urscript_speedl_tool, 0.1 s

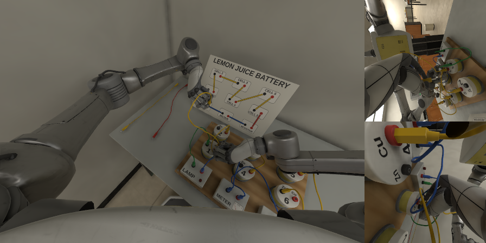R 147 524 241, -57 56 60, -73 0 -69, 3, tips 17 37 122, 19 65 123, 7 46 76, -11 44 69. L 111 388 368, 73 56 -40, 48 0 88, 0, tips 18 -40 122, 19 -62 124, 7 -49 68, -12 -46 60. Base. Camera 617, 0 81 59, 100 0 0

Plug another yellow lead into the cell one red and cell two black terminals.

speedl(in_tool([-0.054, 0.000, -0.029, 0.00, 0.00, 0.00]), a=5) # right
rq_move(238) # right
set_thumb([0.000, 0.000, 0.000]) # right
set_index([0.000, 0.000, 0.000]) # right
set_middle([0.000, 0.000, 0.013]) # right
set_ring([0.000, 0.000, 0.000]) # right
speedl(in_tool([0.000, 0.000, 0.000, 0.00, 0.00, 0.00]), a=5) # left
rq_move(255) # left
set_thumb([0.000, 0.000, 0.000]) # left
set_index([0.000, 0.000, 0.000]) # left
set_middle([0.000, 0.000, 0.000]) # left
set_ring([0.000, 0.000, 0.000]) # left
set_base([0.000, 0.000, 0.00])
